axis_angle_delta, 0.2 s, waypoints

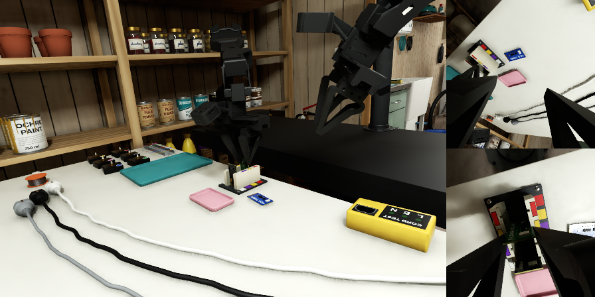R 337 -20 61, -1 0 -100, -10 99 0, 27. L 320 177 163, 27 -48 -83, 72 67 -15, 46. Camera 680 455 248, -51 -82 -26, -83 54 -9

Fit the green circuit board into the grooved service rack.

right position: 0.0 0.0 -0.4; gripper: 1.7
left position: 0.0 0.0 0.0; rotation: -0.42 -0.87 -0.26 0.1
